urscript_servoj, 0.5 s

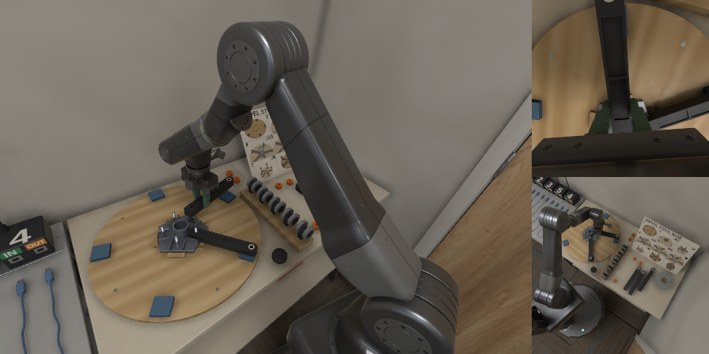R joints -27 54 72 0 53 85, 606 206 81, 0 0 -100, -85 -52 0, 29. Torso joints 462. Base. Camera 14 311 641, 69 -39 -61, -43 -90 9
servoj([-0.4709, 0.9491, 1.2651, 0.0032, 0.9254, 1.4914])
rq_move(187)
set_torso([0.462])
set_base([0.000, 0.000, 0.0000])

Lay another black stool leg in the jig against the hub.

servoj([-0.4717, 0.9712, 1.2669, 0.0009, 0.9008, 1.4935])
rq_move(220)
